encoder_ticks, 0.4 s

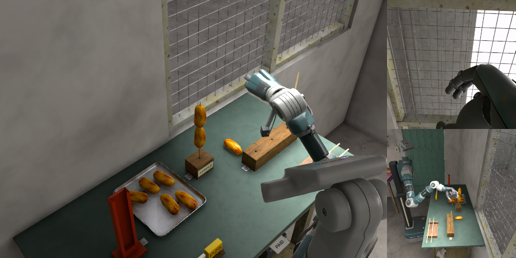R joints 5 50 33 110 20 -64 -31, 488 -609 1153, 26 -80 -54, 95 12 28, 44, tips 15 17 125, 24 76 126, 6 76 125, -10 40 66, -21 39 60. Torso joints 744. Base. Camera 20 372 1930, 45 -59 -67, -80 -60 0
2103,2611,2427,3304,2278,1316,1690,44,15,17,125,24,76,126,6,76,125,-10,40,66,-21,39,60,744,0,0,2048

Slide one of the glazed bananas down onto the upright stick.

2232,2584,2338,3265,2149,1182,1854,45,15,17,124,24,77,126,6,77,125,-10,40,66,-21,39,60,744,0,0,2048
